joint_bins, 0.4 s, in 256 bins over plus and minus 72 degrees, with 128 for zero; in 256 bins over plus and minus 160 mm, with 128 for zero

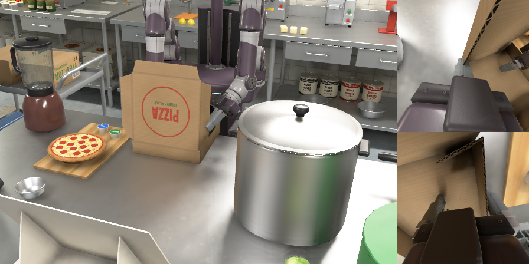R joints -16 47 -7 125 -19 13 35, 408 -107 878, 6 -6 -100, -2 -100 6, 93. L joints 9 -1 51 117 135 46 -172, 453 137 999, 72 -40 -56, -51 -86 -4, 2. Torso joints 725. Base. Camera 1792 568 1681, -84 -29 -45, -33 94 1

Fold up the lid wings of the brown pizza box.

128 128 128 128 128 128 128 255 128 127 129 129 128 129 127 0 128 128 128 128
